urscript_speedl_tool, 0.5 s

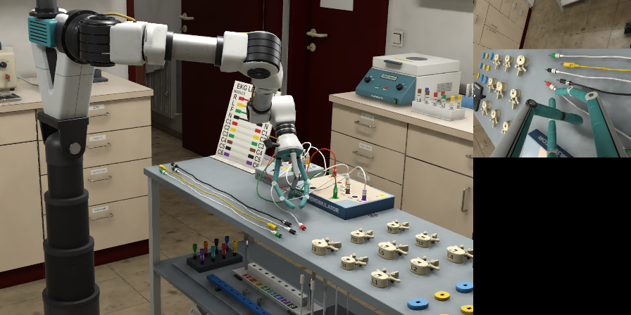R 180 706 1937, 14 79 -60, -19 61 77, 40, tips 0 53 154, 12 7 200, -12 7 199. Base. Camera 763, 0 28 96, 100 -2 0

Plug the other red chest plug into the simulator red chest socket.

speedl(in_tool([-0.001, 0.002, 0.008, 0.02, 0.00, 0.00]), a=5)
rq_move(196)
set_thumb([0.000, 0.000, 0.000])
set_index([0.000, 0.000, 0.000])
set_middle([0.000, 0.000, 0.000])
set_base([0.000, 0.000, 0.000])
